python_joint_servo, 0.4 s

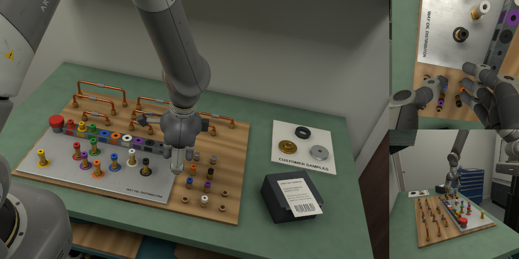R joints 13 38 -12 119 19 26 -64, 502 -172 96, 6 2 -100, 97 22 7, 25, tips 0 -25 176, 30 23 178, 0 23 178, -30 23 178. Torso joints 926. Base. Camera -120 -318 758, 75 13 -65, 25 -96 9
arm.servo_j([0.218, 0.660, -0.202, 2.080, 0.325, 0.453, -1.124])
arm.gripper.move(0.025)
arm.move_thumb(0.000, -0.025, 0.176)
arm.move_index(0.030, 0.023, 0.178)
arm.move_middle(0.000, 0.023, 0.178)
arm.move_ring(-0.030, 0.023, 0.178)
torso.move(0.926)
base.move(0.000, 0.000, 0.000)

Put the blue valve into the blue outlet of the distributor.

arm.servo_j([0.369, 0.706, -0.136, 2.050, 0.299, 0.426, -1.302])
arm.move_thumb(0.000, -0.026, 0.176)
arm.move_index(0.030, 0.022, 0.178)
